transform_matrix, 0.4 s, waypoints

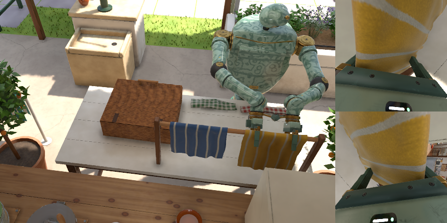R 746 -61 275, 76 1 -65, 65 -1 76, 110. L 747 107 275, 77 -1 -64, -64 -1 -77, 110. Base. Camera 1700 -346 1474, -68 -10 -73, -14 99 0
right matrix: -0.003 0.647 0.763 0.746 1.000 -0.009 0.011 -0.061 0.014 0.763 -0.647 0.275; gripper: 0.110
left matrix: -0.002 -0.642 0.766 0.747 -1.000 -0.005 -0.008 0.107 0.009 -0.766 -0.642 0.275; gripper: 0.110
base: 0.000 0.000 0.000

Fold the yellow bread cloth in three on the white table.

right matrix: -0.002 0.647 0.763 0.746 1.000 -0.010 0.011 -0.061 0.015 0.763 -0.647 0.273
left matrix: -0.002 -0.636 0.772 0.749 -1.000 -0.008 -0.009 0.108 0.012 -0.772 -0.636 0.283
